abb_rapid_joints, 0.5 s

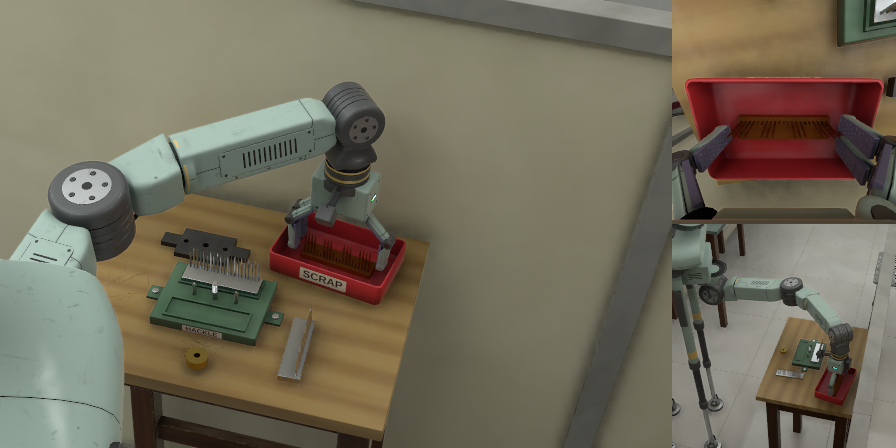R joints 17 99 88 56 84 96 136, 694 -467 22, 0 0 -100, 48 87 0, 120. Torso joints 530. Base. Camera -457 -253 1065, 75 -13 -65, -12 -99 7
MoveAbsJ [16.6,98.8,88.3,56.1,83.7,96.4,135.8], vmax, fine, tool0;
g_MoveTo 119.9;
Set_torso [529.8];
Set_base [0.0,0.0,0.0];

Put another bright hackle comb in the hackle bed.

MoveAbsJ [10.1,103.6,84.4,68.3,83.0,93.6,120.5], vmax, fine, tool0;
